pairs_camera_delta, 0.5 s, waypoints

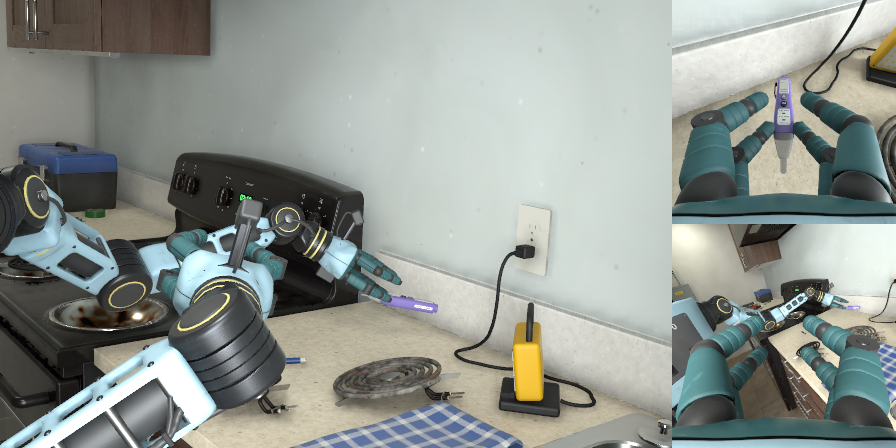R -113 38 840, -15 -24 96, 95 24 21, 37, tips 19 -27 131, 19 26 131, -19 26 131, -19 -26 131. L 93 111 1558, 85 51 16, 9 16 -98, 30, tips 19 23 131, 19 -23 131, -19 -17 134, -19 17 134. Camera 514, 4 -98 -19

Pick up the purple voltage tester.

R: position x=+16 y=+34 z=+75 rotation rx=+10.8 ry=+3.8 rz=+35.0 grip=+1 thumb thumb_x=+0 thumb_y=+0 thumb_z=+0 index index_x=+0 index_y=+0 index_z=+0 middle middle_x=+0 middle_y=+0 middle_z=+0 ring ring_x=+0 ring_y=+0 ring_z=+0 | L: position x=-34 y=+8 z=-180 rotation rx=-32.3 ry=+1.7 rz=+10.2 grip=-1 thumb thumb_x=+0 thumb_y=+0 thumb_z=+0 index index_x=+0 index_y=+0 index_z=+0 middle middle_x=+0 middle_y=+12 middle_z=-4 ring ring_x=+0 ring_y=-12 ring_z=-4
